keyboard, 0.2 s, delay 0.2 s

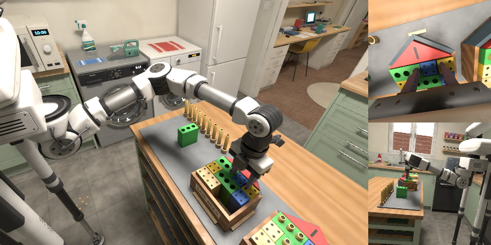R 197 490 342, 0 100 0, 55 0 -84, 51. Base. Camera 606, 2 63 78, 100 -4 0

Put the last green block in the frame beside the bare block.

> a4 r12 w5
